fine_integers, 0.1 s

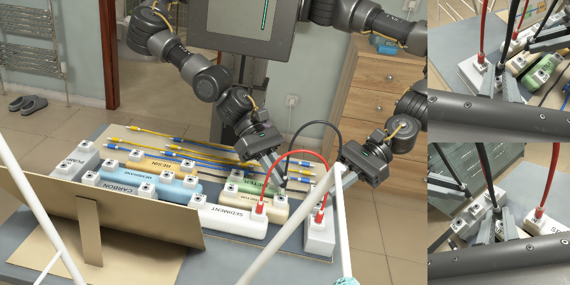R 646 227 131, 53 68 -50, 79 -61 0, 14. L 635 337 128, 58 -64 -50, -74 -67 1, 14. Base. Camera 1370 210 648, -83 -17 -53, -25 96 9
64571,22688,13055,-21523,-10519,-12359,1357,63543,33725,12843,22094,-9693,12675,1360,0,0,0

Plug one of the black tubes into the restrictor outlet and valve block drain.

64471,22643,12896,-21491,-10527,-12438,31,63628,33461,12897,22079,-9715,12759,49,1,-1,0
